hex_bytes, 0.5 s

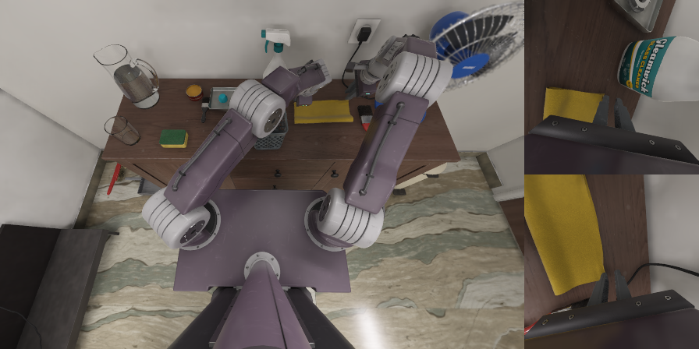R 364 611 598, -1 94 35, -7 -35 93, 16. L 143 608 584, -3 84 54, -5 -54 84, 14. Camera 656, 0 93 36, 100 0 0

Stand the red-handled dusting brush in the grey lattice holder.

7746F45C58027FF3BFB28A8B8C338F7F28FE68DDF8
